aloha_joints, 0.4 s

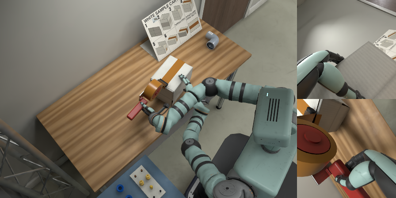R joints 85 10 -75 73 61 -115 -58, 604 37 230, 99 -16 3, 0 -21 -98, 15, tips 18 26 104, 16 55 105, 4 52 105. L joints 69 -12 -90 48 -28 -73 142, 530 -249 135, 80 -38 -46, -41 20 -89, 81, tips 13 10 103, 18 -89 104, 3 -90 105. Torso joints 262. Base. Camera 173 512 1419, 31 -38 -87, -81 -58 -4
[1.211, -0.205, -1.570, 0.842, -0.488, -1.270, 2.483, 1.00, 0.013, 0.010, 0.103, 0.018, -0.089, 0.104, 0.003, -0.090, 0.105, 1.489, 0.174, -1.311, 1.281, 1.063, -2.001, -1.020, 0.18, 0.018, 0.026, 0.104, 0.016, 0.055, 0.105, 0.004, 0.052, 0.105, 0.262, 0.000, 0.000, 0.000]

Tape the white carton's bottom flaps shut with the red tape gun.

[1.209, -0.209, -1.572, 0.829, -0.478, -1.255, 2.481, 0.89, 0.013, 0.010, 0.104, 0.017, -0.074, 0.107, 0.003, -0.078, 0.107, 1.510, 0.110, -1.314, 1.189, 1.053, -1.973, -1.048, 0.00, 0.006, 0.049, 0.093, 0.017, 0.038, 0.099, 0.004, 0.042, 0.100, 0.262, 0.000, 0.000, 0.000]
